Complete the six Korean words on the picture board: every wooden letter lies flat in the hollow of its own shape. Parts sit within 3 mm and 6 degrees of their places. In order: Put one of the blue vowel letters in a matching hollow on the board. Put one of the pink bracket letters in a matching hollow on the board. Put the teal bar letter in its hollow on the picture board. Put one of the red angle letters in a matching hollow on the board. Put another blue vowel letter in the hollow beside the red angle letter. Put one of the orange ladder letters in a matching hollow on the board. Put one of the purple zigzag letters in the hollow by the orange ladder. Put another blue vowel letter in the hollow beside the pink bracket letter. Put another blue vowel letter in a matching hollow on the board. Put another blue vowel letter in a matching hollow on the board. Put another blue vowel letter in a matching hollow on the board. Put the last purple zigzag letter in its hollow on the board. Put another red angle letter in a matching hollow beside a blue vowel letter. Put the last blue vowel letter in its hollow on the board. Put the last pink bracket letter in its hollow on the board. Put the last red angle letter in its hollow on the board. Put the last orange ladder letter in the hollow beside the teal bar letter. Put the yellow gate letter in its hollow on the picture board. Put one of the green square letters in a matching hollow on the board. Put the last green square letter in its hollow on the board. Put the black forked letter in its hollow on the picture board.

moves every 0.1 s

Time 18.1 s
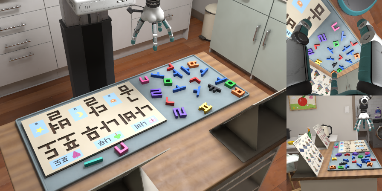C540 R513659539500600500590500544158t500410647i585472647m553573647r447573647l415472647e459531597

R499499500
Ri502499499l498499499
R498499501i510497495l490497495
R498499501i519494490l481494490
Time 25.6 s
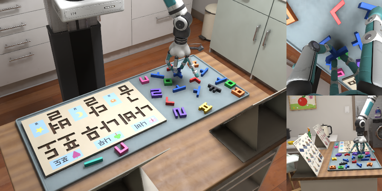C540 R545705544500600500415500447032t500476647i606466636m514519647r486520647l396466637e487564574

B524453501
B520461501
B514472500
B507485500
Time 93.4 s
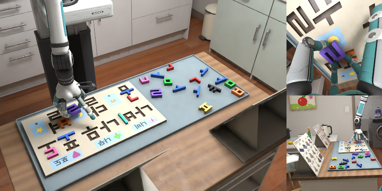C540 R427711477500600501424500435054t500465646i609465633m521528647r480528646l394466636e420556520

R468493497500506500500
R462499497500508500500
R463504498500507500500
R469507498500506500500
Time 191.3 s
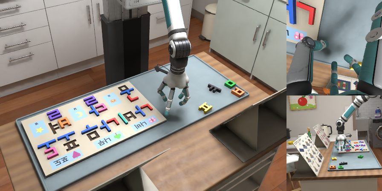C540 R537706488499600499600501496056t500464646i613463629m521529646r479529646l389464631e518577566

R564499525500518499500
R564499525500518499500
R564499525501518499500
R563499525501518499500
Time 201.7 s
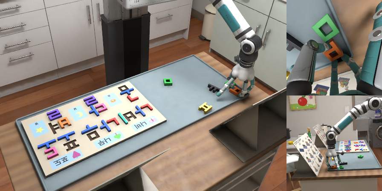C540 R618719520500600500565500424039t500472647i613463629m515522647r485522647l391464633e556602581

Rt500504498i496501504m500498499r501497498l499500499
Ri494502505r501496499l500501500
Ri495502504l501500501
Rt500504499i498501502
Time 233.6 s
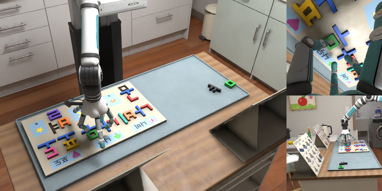C540 R460708451500600500580500559059t500462647i612463629m522530647r478530646l388464630e454584532

R544489526500487500500
R553491531500484500500
R558494534500482500500
R559496535500481500500
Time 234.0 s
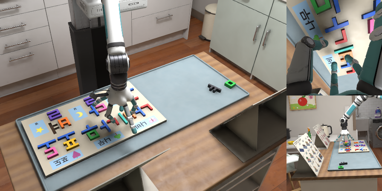C540 R480705462499600500566500575059t500462647i612463629m522530647r478530646l387463629e465574537

R558498535500481499500
R558499535500481499500
R558499535501481500500
R558499535501481500500
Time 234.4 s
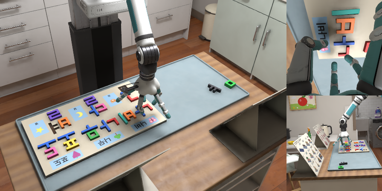C540 R510705479499600500538500593059t500462647i612463629m522530647r478530646l387463629e479570544

R558499535500481499500
R558499534500480499500
R558499534501480499500
R558499534501480499500
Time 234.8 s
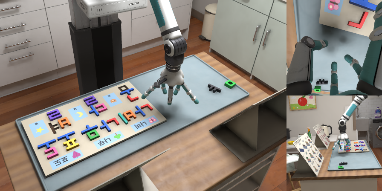C540 R536705494499600500508500600059t500462647i612463629m522530647r478530646l387463629e493569551

R557499535500481499500
R557499535500481499500
R558499534500481499500
R558499534500482500500
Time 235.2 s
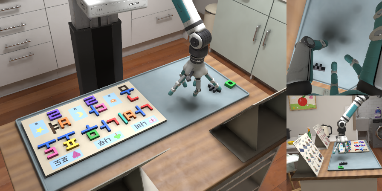C540 R563705508499600500479500598059t500462647i612463629m522530647r478530646l387463629e506573560

R557499534500482500500
R557500534500482499500
R557503534500482499500
R557506534500483499500
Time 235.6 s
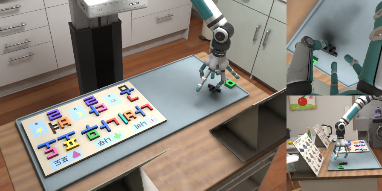C540 R586706521499600500456500590059t500462647i612463629m522530647r478530646l387463629e518582568

R555508533500484499500
R551509530500486499500
R539510524500489499500
R526509517500492499500
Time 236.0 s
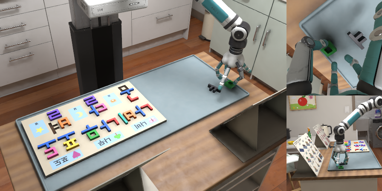C540 R609711534499600499437500577059t500462647i612463629m522530647r478530646l387463629e528600575

R514506509
R505503503500499499500
R500501501
hold
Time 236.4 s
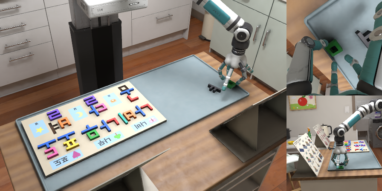C540 R612713536500600499435500576059t500462647i612463629m522530647r478530646l387463629e529606577

hold
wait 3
R497498500
hold
hold
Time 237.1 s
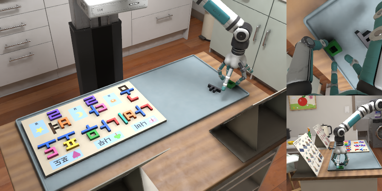C540 R612713536500600499435500576059t500462647i612463629m522530647r478530646l387463629e529605577

hold
R498504500t500504500m498497500r502497500
R498510500501499500500t500505500m497496500r503496500
R498512501t500505500m497496500
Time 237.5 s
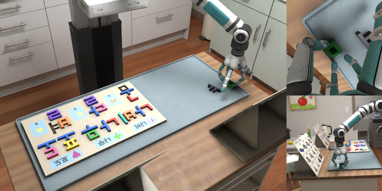C540 R612715536500600500435500576054t500465647i612463629m521528647r480528646l387463629e529608577

R499511501500500500500t500505500m497496500r503496500
R499506501t500505500m497496500r503496500
Rt500505500m497496500r503496500
R498499500t500505500m497496500r503496500
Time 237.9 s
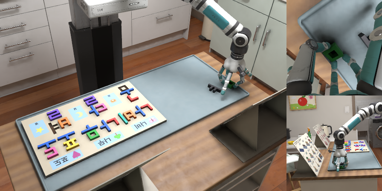C540 R612719536500600500435500576045t500470647i612463629m518525647r482525647l387463629e529611577

Rt500502499m499499499r501499499
Rt500503498i498501502m499498499r501498499l502501502
R498498501i497501503l504501503
R498495501i496501503r500498499l504501504
R498490501i496502504l504501504
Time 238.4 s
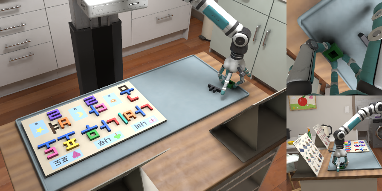C540 R612718536500600500435500576043t500471647i610464631m517524647r483524647l390464632e529610577

R497484500i496502503m500497499l505502504
R495479500500501500500i497501503l502501501
R486477499500504500500i496501503
R475478498500507500500
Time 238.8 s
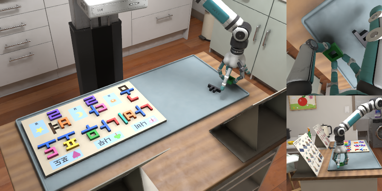C540 R609711536500600500437500577043t500471647i606466635m517524647r483524646l397466638e528600576

R462483497500511500500
R452488496500514500500
R443493495500516500500
R436497494500519500500
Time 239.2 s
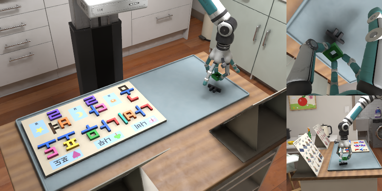C540 R590705534501600500454501589043t500471647i604466636m517524647r483524646l397466638e520578574

R432499494500521501500
R431499494501522501500
R430499494501522501500
R431499494500523501500
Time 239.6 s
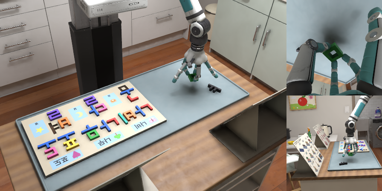C540 R560705531501600500485500599043t500471647i604466636m517524647r483524646l397466638e508563571

R431499494500524501500
R431499494500525501500
R431500494500526501500
R432500494500526500500
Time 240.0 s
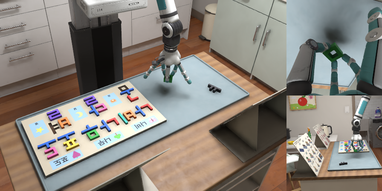C540 R530705529500600500523500597043t500471647i604466636m517524647r483524646l397467638e495554566

R432499494500527500500
R432500494500529501500
R433503494500529501500i499500501r499498500
R436506494500529501500
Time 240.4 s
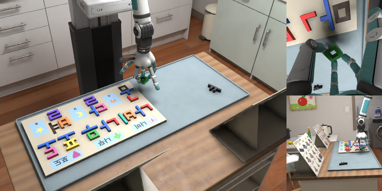C540 R500706527501600500562499578043t500471647i604466636m517524647r483524646l397467638e480549561

R446509495500525501500
R458511496500520501500
R473512498500513501500
R486512499500506500500
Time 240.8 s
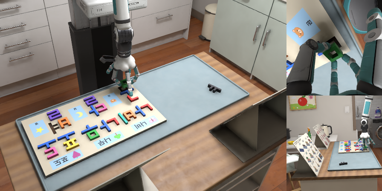C540 R482711525500600501583499555043t500471647i603466637m517524647r482524647l397467638e471551555

R494509499500502500500
R498505500
R499503501
R500501501
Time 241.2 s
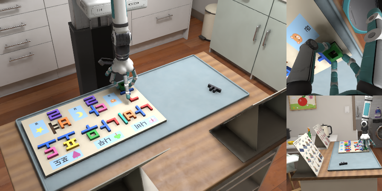C540 R480714525500600501584499554043t500471647i603466637m517524647r482524647l397467638e471554552

hold
hold
R499499500
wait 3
R500500500
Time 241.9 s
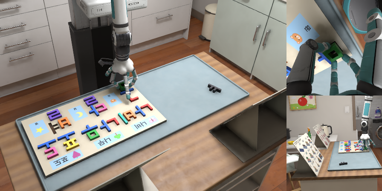C540 R480714525500600501584500554043t500471647i603466637m517524647r482524647l397467638e471554552

hold
hold
R499500501
R499501501
R499503501
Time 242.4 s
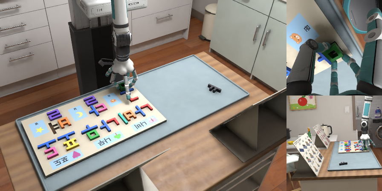C540 R480714525500600501584500554043t500471647i603466637m517524647r482524647l397467638e471554552

R499504501
R499504501
R499503500
hold
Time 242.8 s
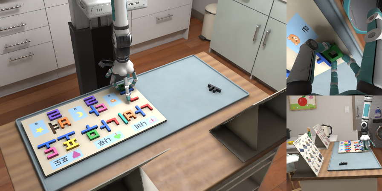C540 R480716525500600501584500554043t500471647i603466637m517524647r482524647l397467638e471556551

R499500501
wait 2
Rt500502500m500499500r500499500l498499498
R499501500t500501500m500499500r501500500l499500500
Rt500499500m501500500r500501500
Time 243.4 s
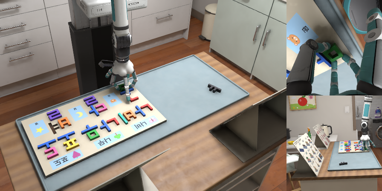C540 R480717525500600500584500554043t500471647i603466637m517524647r483524647l398467638e471556551

Rm501501500r499501500
Rt500498500
R500500501t500497500m502502500r498502500l501500501
R500498501t500496500m502503500r497503500l502500502
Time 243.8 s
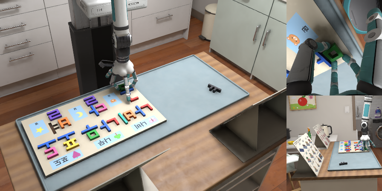C540 R481717525500600501584500554045t500470646i603466637m518525647r482525646l397467637e471556551

R499495501m502503500l501500501
R499490500i503499498m501501500r499501500l496499497
R499486500i506498495l493498494
R499486501i507498494
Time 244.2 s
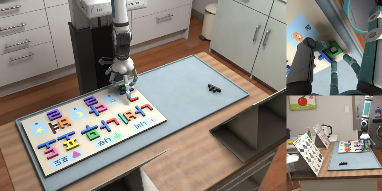C540 R481712525500600500584500554051t500467646i607465634m519527647r480527646l394466636e471553553

R499489501i506498495l493498494
R499494500i504499496l493498493
R499498500
hold
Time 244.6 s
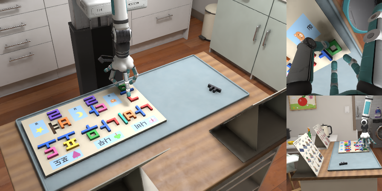C540 R480710525500600501584500554051t500467646i609464632m519527647r480527646l391465633e470551555

Rl498499498
R500499501t500501500i504499496m499499500r501499500l496499496
R502498501500499500500t500505500m497496500r503496500
R507496501500498500500t500508500m495493500r505494500
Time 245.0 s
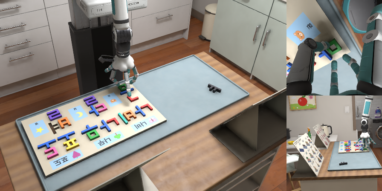C540 R481710525500600501584500555045t500470646i608465633m518525647r482525646l391465633e470551555

R520495502500496500500t500510500m494491500r506492500
R535494503500494500500t500502499i504499496m499498499r501498499l497499497
R550493505500492500500t500503499i502499498m498497499r502497499l499499499
R561494506500491500500t500502500i504498496m498498500r501498500l496498496
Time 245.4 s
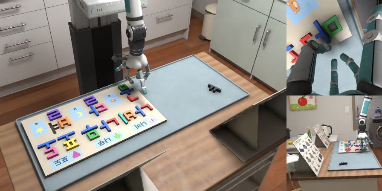C540 R499707526499600501578500563033t500476646i608465634m514519646r486520646l391465633e479550559

R566496507500492499500t500503501r502497501
R567498506500492499500t500499500m500500501r499500500
R567499506500493499500t500502499i502500498m499498499r501498499l499500499
R568499506500494499500t500501500i503499497m500499500r501499500l498499498
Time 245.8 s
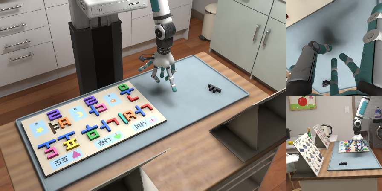C540 R530707528499600500570500571028t500478646i609465633m513518646r486518646l390464632e494555565

R568499506500495499500t500502500i503499497m499498499r501499500l498500498
R567500506500496499500i502500498r501499500l500500499
R567502506500497499500t500501499i501500500m498498499r501499499l501501501
R566504506500498499500i499500500l501500501
